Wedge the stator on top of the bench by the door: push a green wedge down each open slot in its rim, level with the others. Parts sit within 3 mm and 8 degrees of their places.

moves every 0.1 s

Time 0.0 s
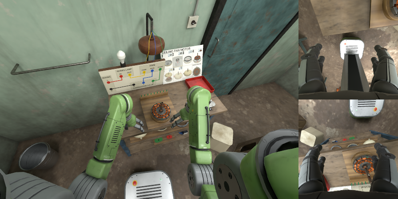C553 R552661329500600500401500489126t518426647i518574647m482574647r482426647e548626257 L472661319500600500599500511126t518574647i518426647m482426647r482574647e452618247

R500499499 L500499499
R499498499500499500500t500506500i500494500m500494500r500506500 L491499498
Rt500512500i500489500m500489500r500511500 L478499497e497503494
Rt500511500i500489500m500489500r500511500 L477500496e497504494
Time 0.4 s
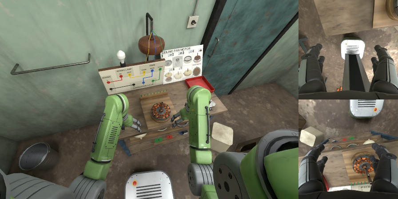C553 R552660329500600500401500488114t518435647i518565647m482565647r482435647e548625257 L466660318500600500599500511126t518574647i518426647m482426647r482574647e451618246

Rt500509499i500489499m500489499r500511499 L488500497e499502497
Rt500506500i500489500m500489500r500511500 Le500500500
Rt500505500i500489500m500489500r500511500
Rt500506500i500488500m500488500r500512500 L500500499
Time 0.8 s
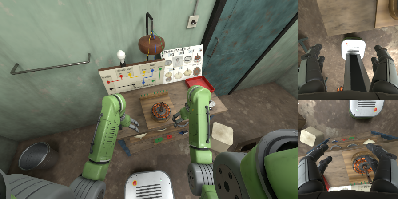C553 R552660329500600500401500488093t518443647i518552647m482552647r482448647e548625258 L465660318500600500599500511126t518574647i518426647m482426647r482574647e451619245

Rt500507500i500489500m500489500r500511500
Rt500508500i500489500m500489500r500511500
R500499498t500508500i500488500m500488500r500512500 L499499498
Rt500508500i500488500m500488500r500512500
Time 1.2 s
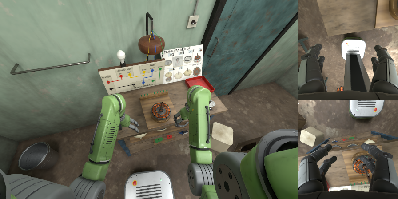C553 R552660329500600500401500488073t518452647i518541647m482541647r482459647e548625257 L464660318500600500599500511126t518574647i518426647m482426647r482574647e451619245

Rt500509500i500488500m500488500r500512500
Rt500509500i500488500m500488500r500512500
Rt500511500i500488500m500488500r500512500
Rt500512500i500487500m500487500r500513500
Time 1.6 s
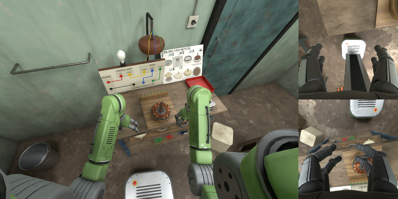C553 R552660329500600500401500488044t518465647i518525647m482525647r482475647e548625257 L464660318500600500599500511126t518574647i518426647m482426647r482574647e451618245

Rt500512500i500488500m500488500r500512500
Rt500512500i500494500m500494500r500506500
Rt500513500i500495500m500495500r500505500
Rt500504500i500497499m500497499r500503499
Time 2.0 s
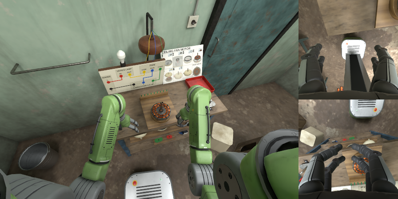C553 R552660329500600500401500488019t518481647i518516647m482516647r482484647e548625257 L464660318500600500599500511126t518574647i518426647m482426647r482574647e451618245

Rt500508497i500485494m500485494r500515494
Rt500503500i500499500m500499500r500501500
R497499500500495500500t500506498i500494498m500494498r500506498 L492500498
R493498503500487500500t500511496i500488495m500488495r500512495 L479500497
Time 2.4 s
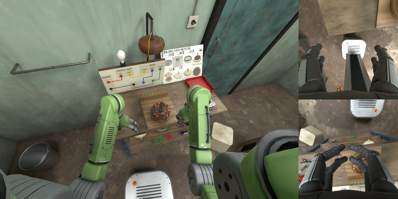C553 R551660329500600500401500483007t518486645i518509645m482509645r482491645e548625257 L462660318500600500599500511126t518574647i518426647m482426647r482574647e450618245

R488497507500482500500t500499500i500503501m500503501r500497501e499493506 L469499496
R483496510501480500500t500497502i500508503m500508503r500492503e499489507 L466499495e498504494
R480495512501480500500t500496503e498487509 L474500496e499507498
R479496512500480500500 Le499504498
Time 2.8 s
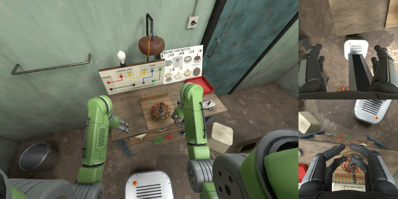C553 R544660334500600500410500456011t518485646i518513646m482513647r482487647e548622261 L451662316501600500599499511126t518574647i518426647m482426647r482574647e450621243

R480495512500481500500 L498499499
R481496512500481501500
R481495512501480501500i500501500
R480495512501480501500
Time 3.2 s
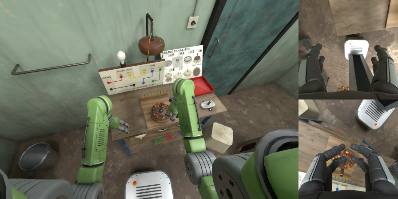C553 R536658339500600500426500433012t518486647i518514647m482514647r482486647e546619266 L451662316500600500599500511126t518574647i518426647m482426647r482574647e450621242

R480495512501480500500
R480495512501481500500
R480495512500481500500
R480495512500480501500
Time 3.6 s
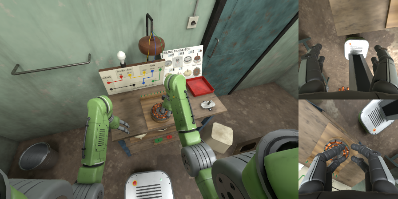C553 R528656345500600499447500415013t518486647i518514647m482514647r482486647e544617272 L451662316500600500599500511126t518574647i518426647m482426647r482574647e450621242

R480495512500480501500
R480495512501481500500
R480495512501481500500
R481495512501480501500
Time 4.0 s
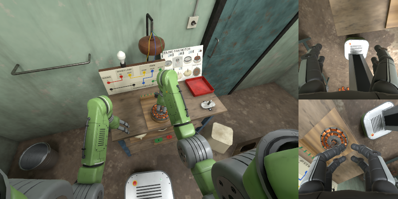C553 R519655350500600500473500404013t518486647i518514647m482514647r482486647e540614278 L451662316500600500599500511126t518574647i518426647m482426647r482574647e450621242

R481496512500480501500
R480496512500480500500
R482496511501481500500
R487496508501481501500
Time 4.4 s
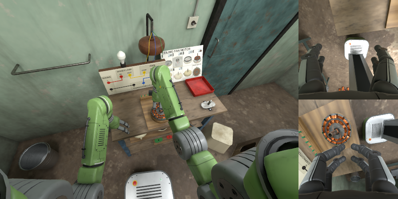C554 R512654355500600500501500400013t518486647i518514647m482514647r482486647e537611284 L451662316500600500599500511126t518574647i518426647m482426647r482574647e450621242

R492497504501485501500
hold
hold
R501500499500500500500
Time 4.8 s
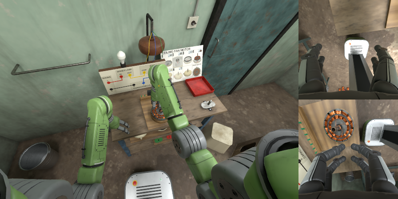C553 R510653356500600500511500401013t518486647i518514647m482514647r482486647e536610286 L451662316500600500599500511126t518574647i518426647m482426647r482574647e450621242

R501500499
hold
hold
hold
B501499502
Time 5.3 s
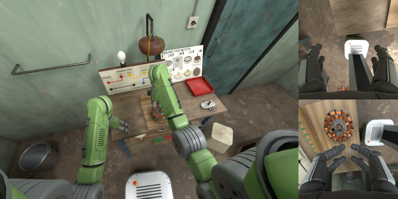C554 R510653356500600500511500401013t518486647i518514647m482514647r482486647e536610286 L451662316500600500599500511126t518574647i518426647m482426647r482574647e450621242

B508493512
L501499500 B519482528
L502500502 B530472543
B536468550
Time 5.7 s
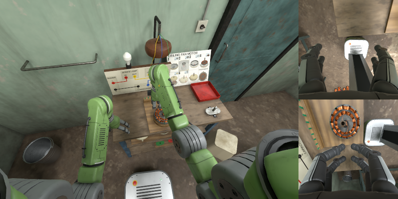C553 R511652357500600501511501401013t518486647i518514647m482514647r482486647e537610286 L452661317500600500599500511126t518574647i518426647m482426647r482574647e450621244

B534469547
B526477535
B512488518
hold
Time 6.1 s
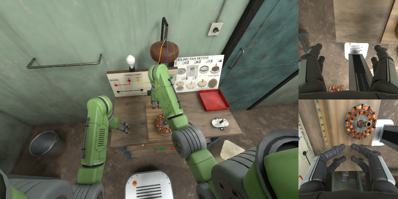C554 R509654354499600499511499401013t518486647i518514647m482514647r482486647e533609281 L450662314499600499599501511126t518574647i518426647m482426647r482574647e447620238

hold
hold
hold
hold
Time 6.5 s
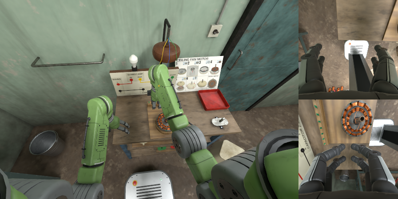C553 R511652357500600501511501401013t518486647i518514647m482514647r482486647e537610288 L452661317500600500599500511126t518574647i518426647m482426647r482574647e451621245

hold
hold
hold
hold
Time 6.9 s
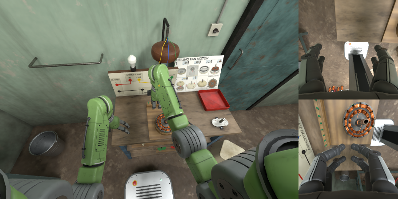C554 R510653355500600500511500401013t518486647i518514647m482514647r482486647e535610285 L451662316500600499599500511126t518574647i518426647m482426647r482574647e449621241

hold
R494500509
R488503523
R482507535
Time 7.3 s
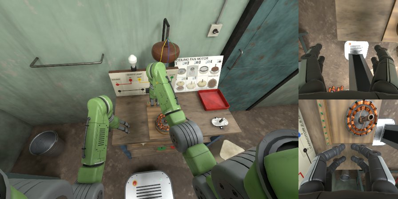C553 R508653361500600500511500401013t518486647i518514647m482514647r482486647e534609291 L451661317500600500599500511126t518574647i518426647m482426647r482574647e450621243

R479513539
R478519538501501500500
R479525535
R482531530
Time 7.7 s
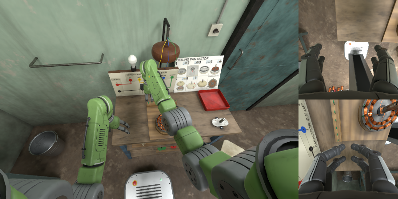C554 R498663377501600499511499401013t518486647i518514647m482514647r482486647e527608304 L451662316500600500599500511126t518574647i518426647m482426647r482574647e450621242

R485536526
R488542520
R491544516
R495541510
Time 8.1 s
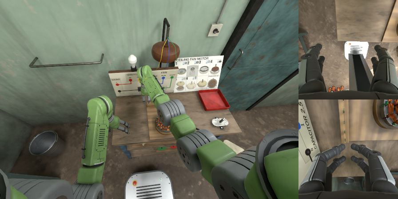C554 R494680385501600499511499401013t518486647i518514647m482514647r482486647e523607314 L451662316500600500599500511126t518574647i518426647m482426647r482574647e450621242

R497533505
R499524501
R500516499
hold
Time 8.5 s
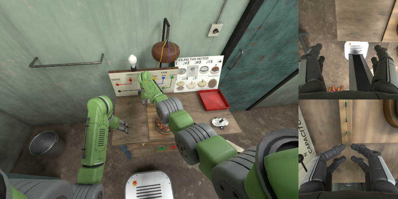C554 R493689386500600500511500401013t518486647i518514647m482514647r482486647e521607317 L451662316500600500599500511126t518574647i518426647m482426647r482574647e450621242

R500502499
hold
hold
R501499498
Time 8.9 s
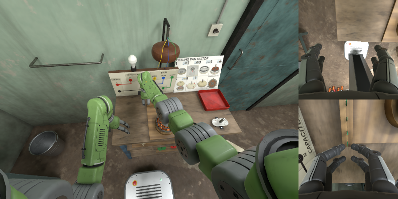C554 R493690386500600500510500401013t518486647i518514647m482514647r482486647e521607317 L451662316500600500599500511126t518574647i518426647m482426647r482574647e450621242

hold
R502499499
R503499500
R503500500
